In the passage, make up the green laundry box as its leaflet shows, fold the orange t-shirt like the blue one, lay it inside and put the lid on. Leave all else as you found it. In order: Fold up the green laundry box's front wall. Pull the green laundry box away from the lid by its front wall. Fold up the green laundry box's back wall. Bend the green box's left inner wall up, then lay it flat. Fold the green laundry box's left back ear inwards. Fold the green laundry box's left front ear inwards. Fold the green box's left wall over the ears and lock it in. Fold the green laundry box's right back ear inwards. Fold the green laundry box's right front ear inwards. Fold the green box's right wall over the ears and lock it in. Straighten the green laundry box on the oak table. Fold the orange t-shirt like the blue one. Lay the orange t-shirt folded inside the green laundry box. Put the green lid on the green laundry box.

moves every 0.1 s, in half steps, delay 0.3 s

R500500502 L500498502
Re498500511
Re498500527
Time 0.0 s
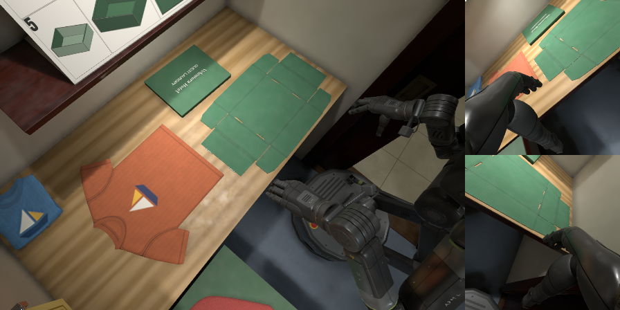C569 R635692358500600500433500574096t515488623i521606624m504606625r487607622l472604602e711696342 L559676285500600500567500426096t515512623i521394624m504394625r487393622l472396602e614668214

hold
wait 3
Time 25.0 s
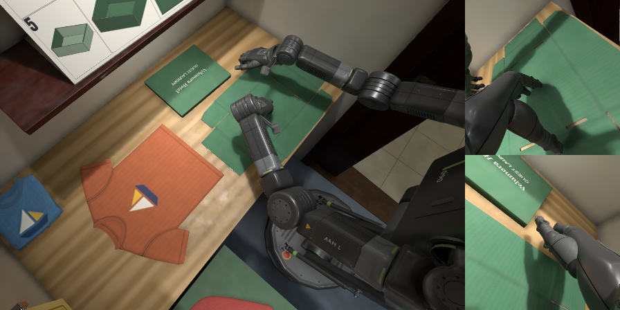C569 R540710419498600501423498564000t564596579i523581605m505584611r486578606l469569591e630661367 L546711366499600499439499421096t515514622i521396625m503383623r487396622l473401605e555661278

L509498494503474506500m500503500
L510498496503474506500
R502498498 L509498494501474506500
L510496496501474508500
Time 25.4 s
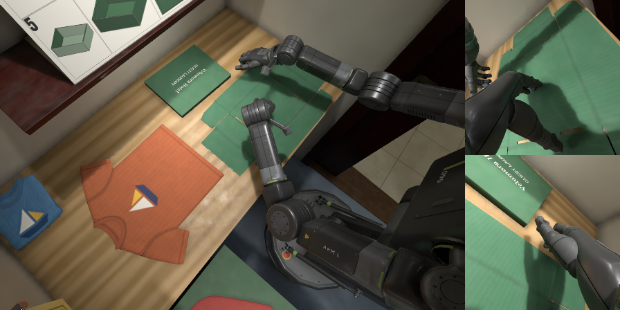C569 R540710419499600501423498564000t564596579i523581605m505584611r486578606l469569591e630661367 L548711365495600500454498411096t515512623i521394624m504393625r487393622l472396602e555667271

L510498496503474506500
L510498496503474506500
L509498494503474506500
L510496496503474508500
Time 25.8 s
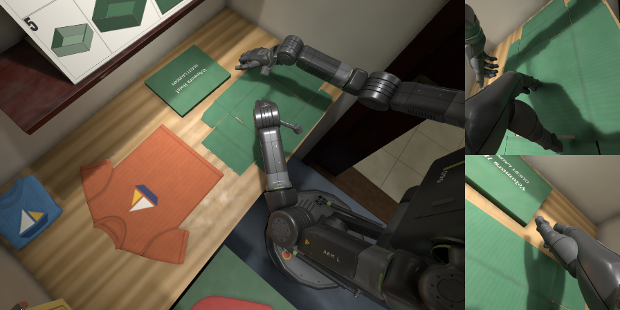C569 R540710419498600501423498564000t564596579i523581605m505584611r486578606l469569591e630661367 L549710365491600500471497404096t515512623i522394624m504393625r487393622l472396602e557671267

L510498496501474506500
L508502497501476506500
L506506497501478506500
L504508497503478506500
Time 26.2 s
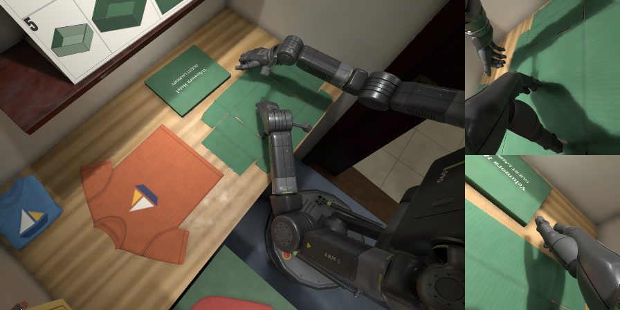C569 R541711419498600501423498564000t564596579i523581605m505584611r486578606l469569591e630661367 L550710364487599500489499401096t515512623i522394624m504393625r487393622l472396602e559675265

L502508498503478506500
L502506498501484504500
hold
hold
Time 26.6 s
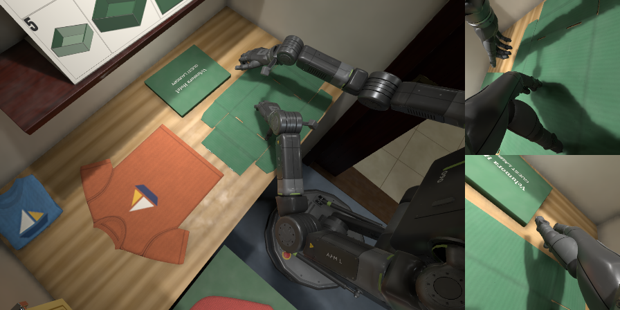C569 R541711419498600501423498564000t564596579i523581605m505584611r486578606l469569591e630661367 L551712364484599499505500400096t515512623i522394624m504393625r487393622l472396602e563678264

Li499500500
hold
hold
hold
L499498496
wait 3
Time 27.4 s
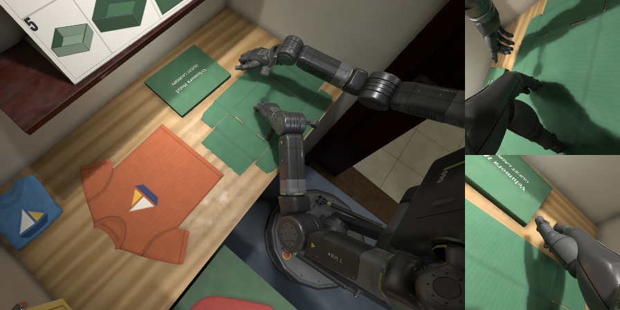C569 R541711419498600501423498564000t564596579i523581605m505584611r486578606l469569591e630661367 L551712364482598498510500400096t515512623i521394624m504393625r487393622l472396602e564679264

hold
L502500500502500500500
L502502502
L502504502
L502506502502500500500i501500500
L502508502
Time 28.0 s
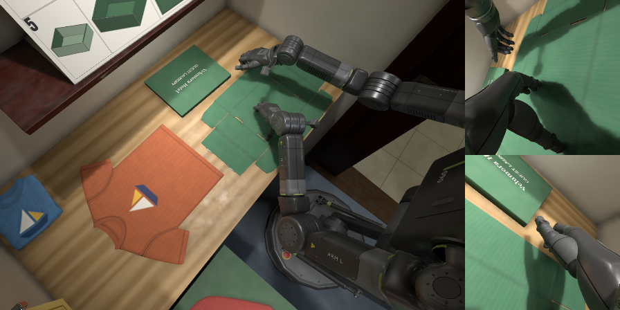C569 R540711419498600501423498564000t564596579i523581605m505584611r486578606l469569591e630661367 L551712364482598499510500400096t515512623i521394624m504393625r487393622l472396602e564679264

L499498496i501499500
Lt501498501
L499498496498500500500
hold
